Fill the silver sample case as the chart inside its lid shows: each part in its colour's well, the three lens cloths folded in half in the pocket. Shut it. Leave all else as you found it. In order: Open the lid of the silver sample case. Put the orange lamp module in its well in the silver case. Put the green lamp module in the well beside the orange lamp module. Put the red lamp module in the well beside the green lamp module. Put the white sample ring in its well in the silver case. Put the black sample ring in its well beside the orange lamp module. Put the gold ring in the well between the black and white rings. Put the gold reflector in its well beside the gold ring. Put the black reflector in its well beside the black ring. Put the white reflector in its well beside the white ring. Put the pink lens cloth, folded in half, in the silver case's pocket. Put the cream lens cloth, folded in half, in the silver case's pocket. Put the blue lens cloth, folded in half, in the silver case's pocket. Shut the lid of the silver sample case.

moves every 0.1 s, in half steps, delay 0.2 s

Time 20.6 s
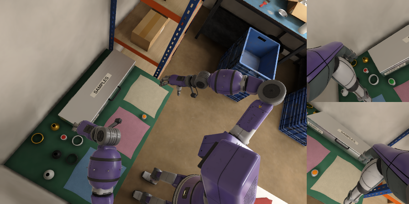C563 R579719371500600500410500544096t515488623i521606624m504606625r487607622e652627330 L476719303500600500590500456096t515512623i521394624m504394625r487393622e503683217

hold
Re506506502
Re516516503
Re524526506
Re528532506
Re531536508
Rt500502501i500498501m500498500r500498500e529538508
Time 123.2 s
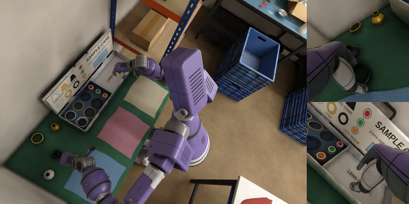C563 R507755404500600500403500525022t515521624i515573625m506544574r490540566e584757411 L451786278500600500597500475036t515489624i515419625m506457568r490460560e518707217

hold
L500494500
L500484502500502498500m500499498r500499498
L502470502500506498500
L502456504500508500500
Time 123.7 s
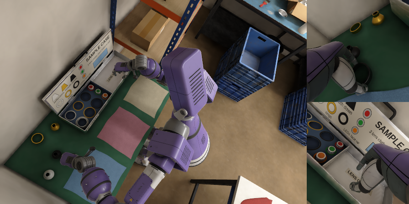C563 R507755404500600500403500525022t515521624i515573625m506544574r490540566e584757411 L451785278500600500597500475036t515489624i515419625m506457565r490459557e518707217

L502444504502508500500
L502438504502510500500
L505440514500512500500
L510450531500514498500
L513468547500516498500
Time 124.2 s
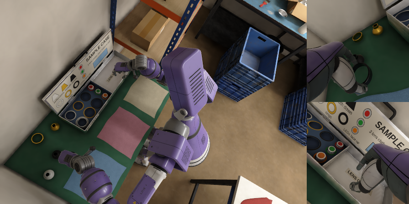C563 R507755404500600500403500525022t515521624i515573625m506544574r490540566e584757411 L452770279500600500594500466036t515489624i515419625m506456564r490458556e521701215

L516486559500518500500
L516498563500518500500
L516500565500518500500e472518524
L516500563500516500500
L518500563500516500500
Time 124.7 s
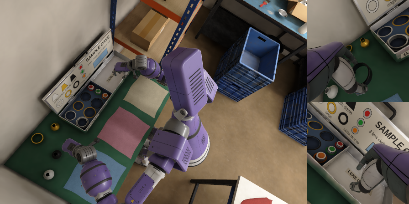C563 R507755404500600500403500525022t515521624i515573625m506544574r490540566e584757411 L456766293501600500588499453036t515489624i515419625m506456564r490458556e517704217

L518500565500518500500
L516498563500518500500
L516500563502518500500
L518500565502518500500
L518500565500516500500
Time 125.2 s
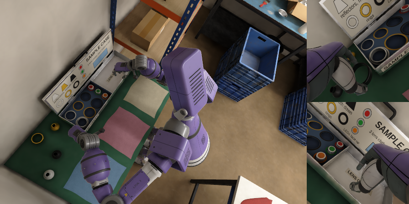C563 R507755404500600500403500525022t515521624i515573625m506544574r490540566e584757411 L461766312501600500578500438036t515489624i515419625m506456564r490458556e508711227

L518500563500516500500
L516500563500518500500
L516500565500518500500e473512544
L518500563500516500500
L518500565500518500500
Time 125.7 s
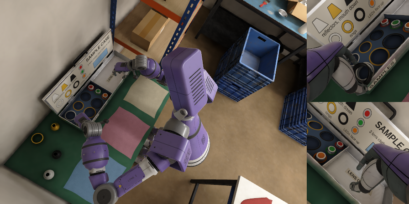C563 R507755404500600500403500525022t515521624i515573625m506544574r490540566e584757411 L465766329501600500567499426036t515489624i515419625m506456564r490458556e500716238

L518502563500518500500
L518500563502516500500
L518500565502516500500
L518500563500518500500
L516500563500518500500
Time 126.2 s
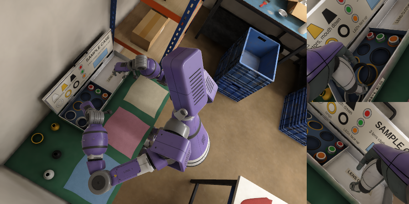C563 R507755404500600500403500525022t515521624i515573625m506544574r490540566e584757411 L470766347501600500555500416036t515489624i515419625m506456564r490458556e495720252

L516502565500516502500
L518512557500514500500
L515526545500510500500
L510532529
L507530518502502500500
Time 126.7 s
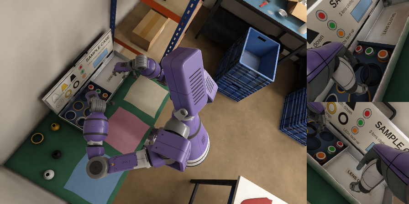C563 R507755404500600500403500525022t515521624i515573625m506544574r490540566e584757411 L474768361501600499543499410036t515489624i515419625m506456564r490458556e492722263

L505518508
L502508502
hold
hold
hold
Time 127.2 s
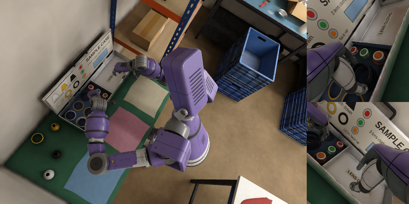C563 R507755404500600500403500525022t515521624i515573625m506544574r490540566e584757411 L476773364501600500542500409036t515489624i515419625m506456564r490458556e492725267

L500502500
hold
L500504500
L498506498
L498508498500500502500
L500508498
L502510500
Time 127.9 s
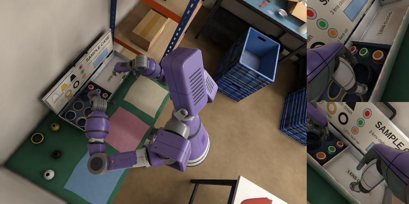C563 R507755404500600500403500525022t515521624i515573625m506544574r490540566e584757411 L475774364501600500542500409036t515489624i515419625m506456564r490458556e492726267

L500510500
L498510500
L500508498
L500508500
L500510500
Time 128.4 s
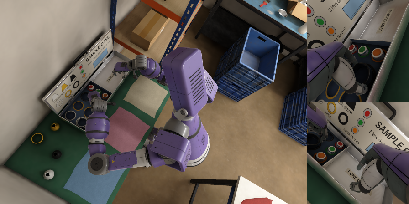C563 R507755404500600500403500525022t515521624i515573625m506544574r490540566e584757411 L475777364500600500542500409036t515489624i515419625m506456564r490458556e493727267

L500508500
L500506500
hold
hold
Lt500492500i501509499m500500499r500499500
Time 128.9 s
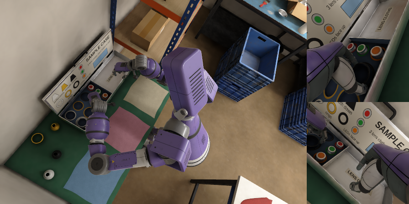C563 R507755404500600500403500525022t515521624i515573625m506544574r490540566e584757411 L475779364500600500542500409036t515489624i515419625m506456564r490458556e493728267

Lt500497500i500503500
L500500500t500501500i500499500m500500501r500501500
Lt500501500i500498500m500500501r500501500
Lt500502500i500498500
Lt500502500i500498500
Lt500503500i500496500
Lt500502500
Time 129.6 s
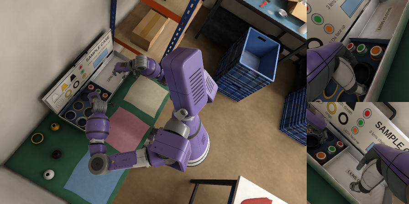C563 R507755404500600500403500525022t515521624i515573625m506544574r490540566e584757411 L475779364500600500542500409040t515491624i515418625m506456564r490458556e493728267

Lt500501500i500498500
Li500499500m500501504r500501504
Lm500500506r500501505
Lm500500506r500502506
Lm500500506r500501506
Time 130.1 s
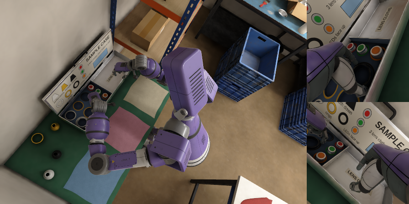C563 R507755404500600500403500525022t515521624i515573625m506544574r490540566e584757411 L475779364500600500542500409044t515494624i515414625m506456567r490459559e493728267

Lr500500505
Lm500500503
hold
Lm500500501
L500498500
L500490500
L500476500
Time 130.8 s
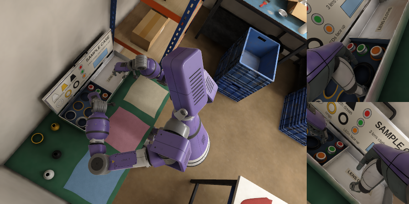C563 R507755404500600500403500525022t515521624i515573625m506544574r490540566e584757411 L475779364500600500542500409044t515494624i515414625m506456574r490459566e493728267

L500460498
L496446494498496500500
L483448481498488500500
L470462466500480500500
L459480455500474500500
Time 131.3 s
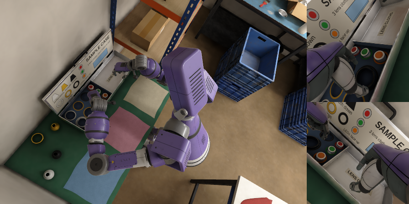C563 R507755404500600500403500525022t515521624i515573625m506544574r490540566e584757411 L475769363500600500544500410044t515494624i515414625m506456574r490459566e491723266

L455492449500470500500
L455498451500470500500
L455500449500470500500
L455500449500470500500
L455500449500470500500
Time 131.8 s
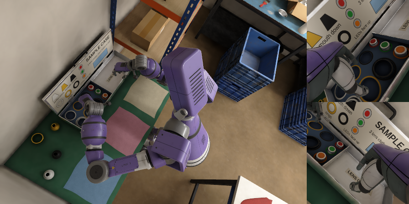C563 R507755404500600500403500525022t515521624i515573625m506544574r490540566e584757411 L463765351500600500565500424044t515494624i515414625m506456574r490459566e493721257

L455500451500470500500
L455500449500470500500
L455500449498470500500
L455500449498468500500
L455498449500468500500
